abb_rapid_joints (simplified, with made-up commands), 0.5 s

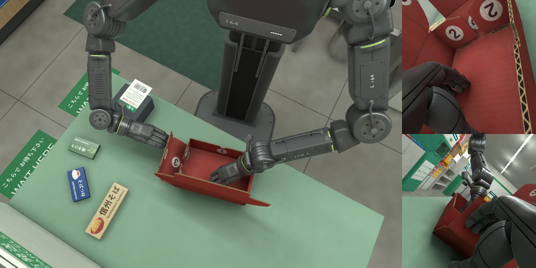R joints 15 50 -48 72 136 -68 -119, 360 -218 73, -1 55 -84, -2 84 55, 50, tips 12 8 104, 18 70 105, 3 70 105, -11 71 102, -23 73 91. L joints 35 32 -84 90 30 -31 17, 402 28 14, 1 -1 -100, -56 83 -2, 76, tips 13 5 104, 18 -83 105, 4 -83 105, -11 -84 103, -23 -83 89. Torso joints 841. Base. Camera 687 18 1080, -36 -10 -93, -29 96 1
T_ROB_R: MoveAbsJ [15.3,50.3,-48.2,72.2,135.8,-68.1,-118.8], v10, fine, tool0;
T_ROB_R: g_MoveTo 49.9;
T_ROB_R: Set_thumb [12.1,7.7,104.1];
T_ROB_R: Set_index [17.7,70.4,105.3];
T_ROB_R: Set_middle [2.8,70.1,104.8];
T_ROB_R: Set_ring [-10.6,71.4,101.8];
T_ROB_R: Set_little [-22.6,72.9,91.5];
T_ROB_L: MoveAbsJ [35.2,32.1,-84.5,90.1,30.0,-30.7,17.4], v10, fine, tool0;
T_ROB_L: g_MoveTo 75.5;
T_ROB_L: Set_thumb [12.5,4.8,104.1];
T_ROB_L: Set_index [18.0,-83.3,105.2];
T_ROB_L: Set_middle [3.5,-83.4,105.1];
T_ROB_L: Set_ring [-10.7,-84.4,102.6];
T_ROB_L: Set_little [-23.1,-82.5,88.6];
Set_torso [840.8];
Set_base [0.0,0.0,0.0];

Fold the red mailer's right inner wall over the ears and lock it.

T_ROB_R: MoveAbsJ [15.0,47.5,-49.8,83.8,130.8,-57.6,-110.0], v150, fine, tool0;
T_ROB_R: g_MoveTo 50.5;
T_ROB_R: Set_thumb [12.2,8.2,104.1];
T_ROB_R: Set_index [17.7,70.6,105.3];
T_ROB_R: Set_middle [3.8,71.1,105.8];
T_ROB_R: Set_ring [-10.5,70.6,102.2];
T_ROB_R: Set_little [-22.7,73.1,91.4];
T_ROB_L: MoveAbsJ [35.3,31.1,-85.5,87.5,31.2,-29.8,16.5], v30, fine, tool0;
T_ROB_L: g_MoveTo 79.3;
T_ROB_L: Set_thumb [14.3,2.6,104.9];
T_ROB_L: Set_index [18.1,-83.4,105.1];
T_ROB_L: Set_middle [2.9,-94.9,105.0];
T_ROB_L: Set_ring [-10.6,-84.5,102.5];
T_ROB_L: Set_little [-23.0,-83.8,87.7];
Set_torso [840.0];
